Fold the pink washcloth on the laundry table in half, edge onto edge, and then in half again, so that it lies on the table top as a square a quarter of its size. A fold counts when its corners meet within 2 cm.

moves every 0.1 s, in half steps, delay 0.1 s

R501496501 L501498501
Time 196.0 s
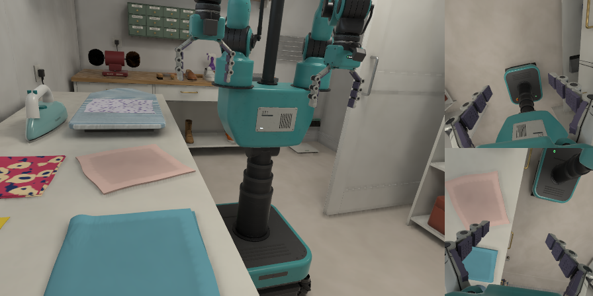C520 R490525449500600500596500528116e512409534 L581536449500600500404500472116e594415533

R503502503 L500502503
R503514503e500516497 L500514503e500518497
R501530504e500534497 L501530504e500534497
R500548503e499550496 L503550503e501552496
R500560503e497556492 L503560503e500560492
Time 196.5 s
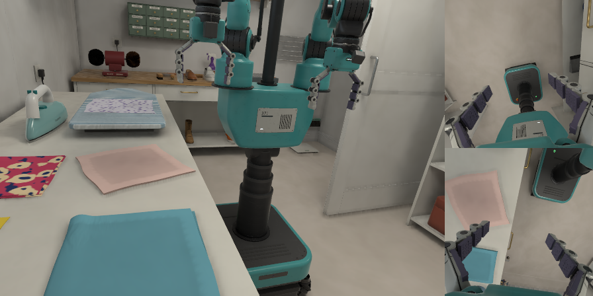C520 R490527449500600500596500528116e512411534 L581538449500600500404500472116e594417532

R501562501e498558490 L501562501e500560492
R501558501e498556493 L501558501e500558494
R501552501e500556497 L501552501e500556497
R501552504e500556497 L500552503e500556497
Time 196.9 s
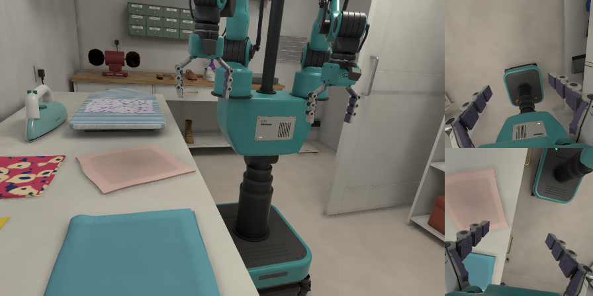C520 R490537449500600500596500528116e512419533 L581548449500600500404500472116e594427531

R501552504e499556499 L500552503e500556497
R503550503e500556500 L500552503e501556499
R501542501e501556504 L501542501e501554504
R501526501e503544508 L503528503e502542507
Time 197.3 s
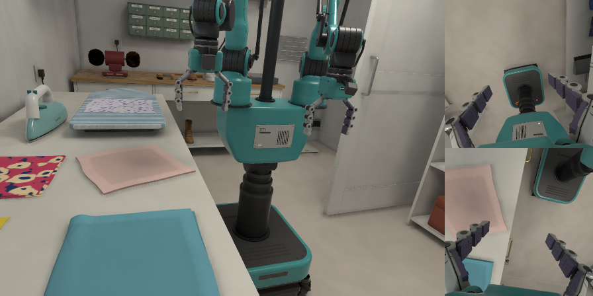C520 R490546449500600500596500528116e512428533 L581557449500600500404500472116e594435531

hold
hold
hold
hold
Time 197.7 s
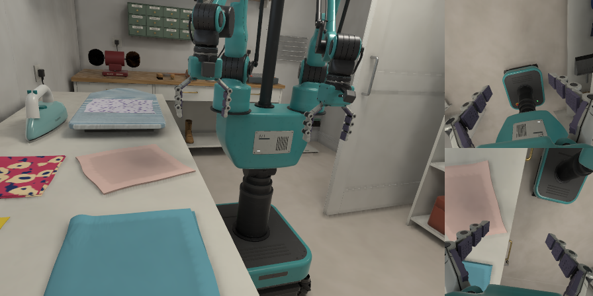C520 R490550449500600500596500528116e512434535 L581561449500600500404500472116e594440533

R489502509499498501494 L472498495500498500494
R478504517499494501485 L440496490499494501485
R461506526499492501500 L401496482499492501500
R450508532499490501477 L377496478499490501484
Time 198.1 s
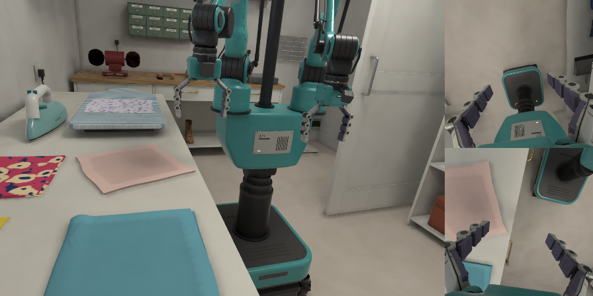C520 R489550449500600500596500529113e512434535 L578561448500600500404500471107e593441532

R444510535499488501500 L364498474499488501500
R443512536500488503488 L359498473499488504488
R444512538500486503500 L357498473499486504500
R444514538499486504487 L357498473499486504487
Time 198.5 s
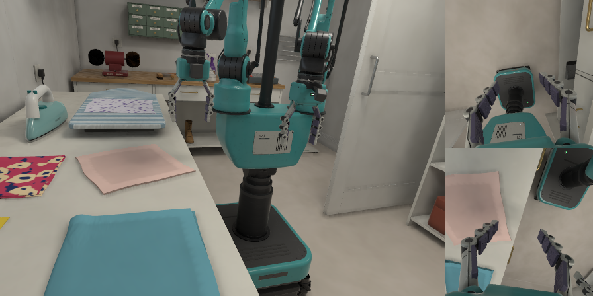C520 R481552454500600499594501535080e512434536 L557561444500600500406500465081e586444527

R444514538499486504500 L355500474499486504500
R443516536499484504486 L355500474497486503485
R443516536499484504500 L357502473496484504500
R443518536499482504483 L357502473497482506483
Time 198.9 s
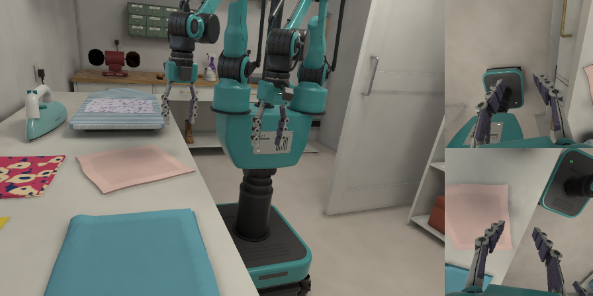C520 R471555460498600498591502542056e511434536 L534561439499600499409499458056e577449522

R443520536499482504500 L357504473497482506500
R444524538499482504500 L357506473497480506500
R444526538499480504500 L357508473497478506500
R445530536499478504500 L361510474497478506500
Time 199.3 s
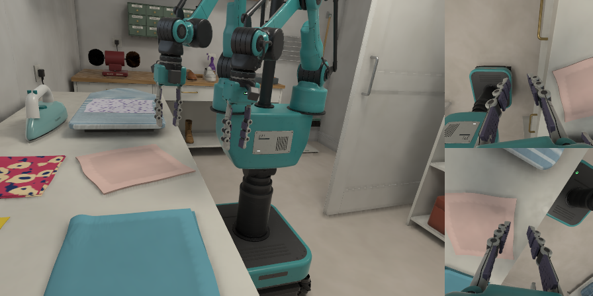C520 R462559465497600497586504551039e509434534 L511562435497600498414496449040e566457516

R451528531499478504500 L378512477497478506500
R461524526499480504500 L401510482496482504500
R476516519 L438506490497488503500
L469502495
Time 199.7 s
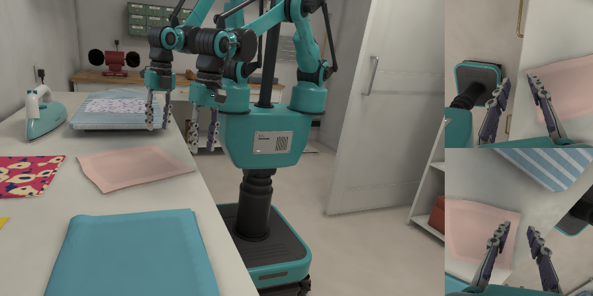C520 R454564470495600495579506560039e505435531 L490564430496600497421494439040e556468512

R497500506
hold
hold
hold
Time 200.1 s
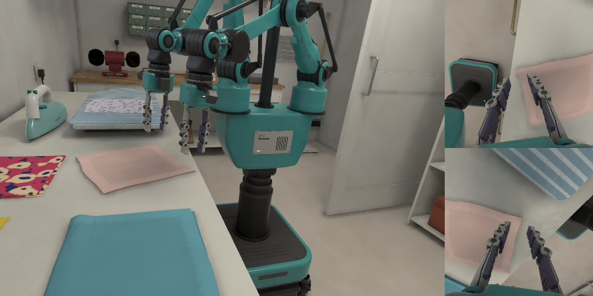C520 R452565471495600495578507563039e504435530 L486565430495600496422494437040e554470511

hold
R503494503 L503494503
L504492504
R501494504
hold
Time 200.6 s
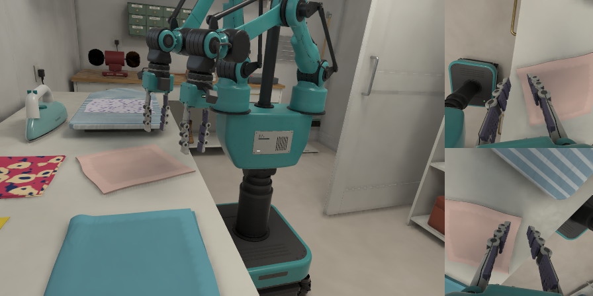C520 R452565471495600495578507563039e504435530 L487565430495600496422493437040e554470511

hold
hold
R504536501 L500538500499500501496
R504572501 L497576497
R503584500 L497586497
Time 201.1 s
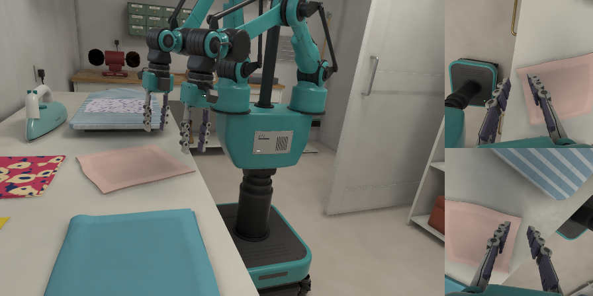C520 R452566472495600495578507563039e504435529 L487565430495600496422493437040e554470511

R503566500501502499489 L497568497
R503536503 L500538503500500500490
R504514504500500500476 L501516504500500500479
R500504503 L500506503
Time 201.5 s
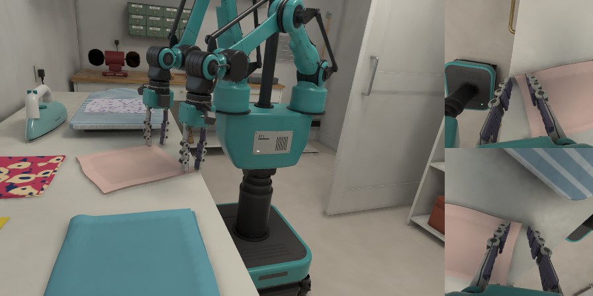C520 R453578471495600496578507562038e495439519 L486578429494600495422493437026e552475508

R496504499500500500477 L496504499500500500492
R491502494 L493504496501500499492
R490504493 L491504494500500500495
R489506492 L490506493500500500495
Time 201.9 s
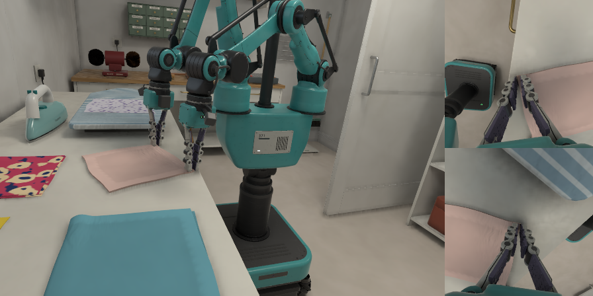C520 R453578471495600495578507562004e494439518 L486578429494600495422492437009e552476508

R489506492 L491504494
R490506493 L493504493
R491504494
hold
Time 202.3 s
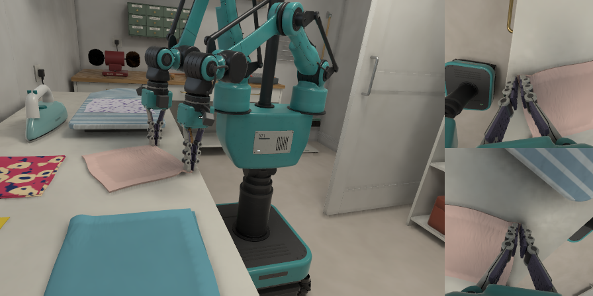C520 R451578470495600496578507562004e493439517 L485578428494600495422492437006e551478507

R496500496 L497500497
R491486494 L493486496
R489474492 L489472492
R490474493 L490472493
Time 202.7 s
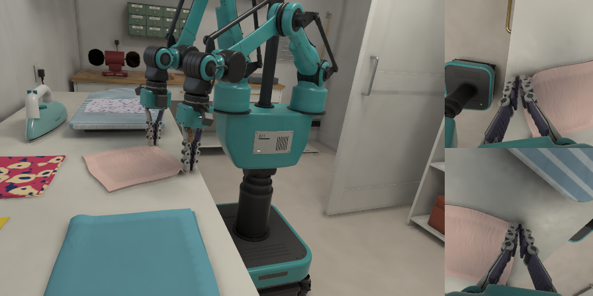C520 R451577470495600496578507562003e493439518 L484577428494600495422492437005e551478507

hold
R500488500
hold
L501494501
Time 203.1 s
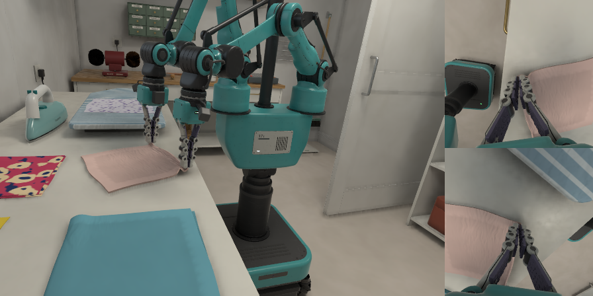C520 R449574468495600496578507562002e495438520 L483575427494600495422493437003e551478507

hold
R493480496501500499500 L493480496497500503500
R477454483504500496500 L480454486493500510500
R457430467507500493500 L461428471486500517500
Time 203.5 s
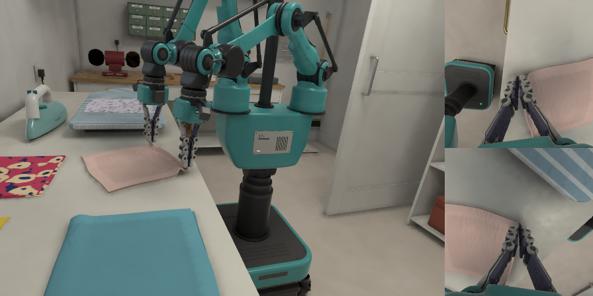C520 R449574468495600496578506562002e495438520 L483574426494600495422492437003e551478507

R438416452507500490500 L444414457481500526500
R421424438508500489500 L428422445476500530500
R407442427510500487500 L415442435474500533500
R403468425510500487500 L414468431474500533500
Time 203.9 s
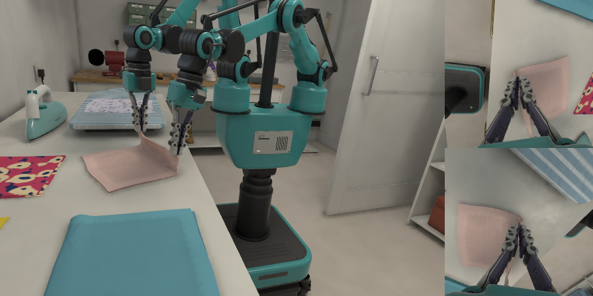C520 R441563462500600500578500562002e495438521 L475563420483598487424479439003e552475509

R411490431508500489500 L418490435476500527500
R433502449507500493500 L438502452482500522500
R461504471 L463502472
R483500489501500499500
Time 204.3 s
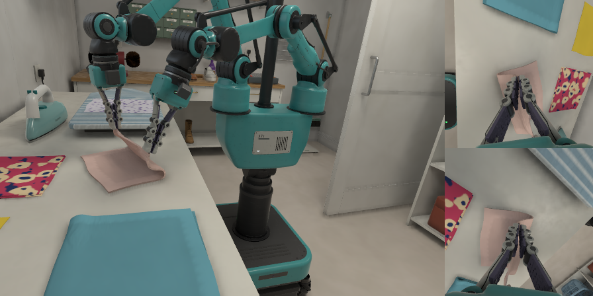C520 R426560450507600506578491562002e485444511 L462560410469592475429460442003e549481507

hold
hold
L501498501499500501500
hold
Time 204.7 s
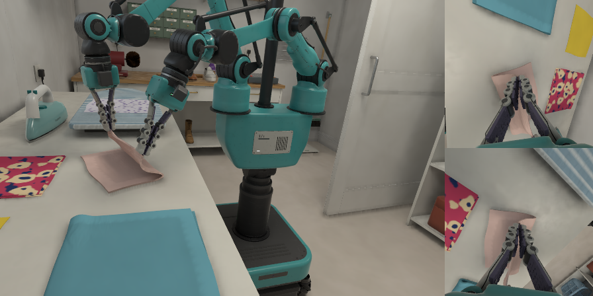C520 R424560448508600506578490562002e483446509 L460560408466590473430457443003e549482506

hold
hold
hold
hold
